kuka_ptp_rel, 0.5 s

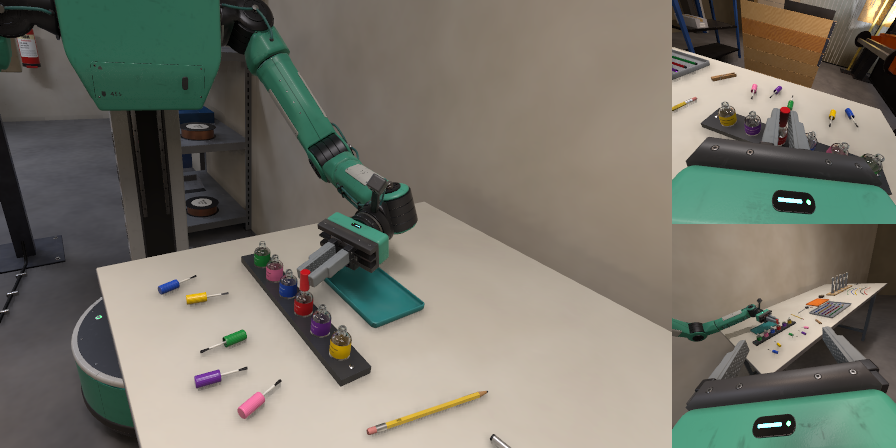R joints -4 36 30 121 -72 67 -46, 492 -359 268, 60 80 -7, 80 -60 1, 110. L joints 39 21 -25 67 -79 62 -74, 748 118 75, 30 -92 -25, -95 -31 0, 14. Torso joints 624. Camera 1200 -126 411, -76 47 -44, 49 87 9

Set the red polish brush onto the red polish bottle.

L: PTP_REL {A1 -0.06, A2 -0.28, A3 0.01, A4 -0.85, A5 0.17, A6 0.01, A7 -0.89}
L: GRIP(0.0)
